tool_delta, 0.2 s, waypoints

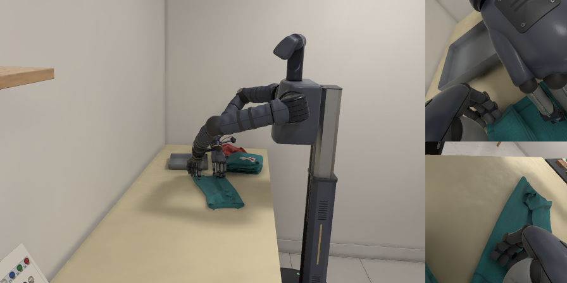R 64 709 2083, 0 100 0, 23 0 -97, 33, tips 15 22 124, 21 71 125, 4 71 125, -13 71 121, -28 73 109. L -59 708 2055, 0 100 0, 24 0 -97, 34, tips 15 -22 124, 21 -71 125, 4 -71 125, -12 -72 122, -27 -74 109. Base. Camera 726, 1 24 97, 100 -3 0

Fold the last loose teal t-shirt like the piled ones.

R500499503500500500501t500500500i500501500m500501500r500500501l500500500 L500500502500500501501i500500500m500500500r500500499l500500500 B500500500
